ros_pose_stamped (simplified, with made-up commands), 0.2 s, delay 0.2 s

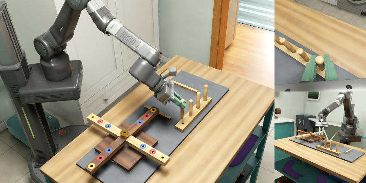R 643 -444 143, 68 -7 -73, -11 -99 0, 14. Camera 485 -1423 1013, -1 78 -63, 100 -4 -8
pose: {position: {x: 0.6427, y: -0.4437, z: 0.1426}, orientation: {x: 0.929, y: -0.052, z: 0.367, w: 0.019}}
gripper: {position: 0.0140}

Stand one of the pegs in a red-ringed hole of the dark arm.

pose: {position: {x: 0.5761, y: -0.4404, z: 0.1880}, orientation: {x: 0.929, y: -0.052, z: 0.367, w: 0.019}}
gripper: {position: 0.0001}
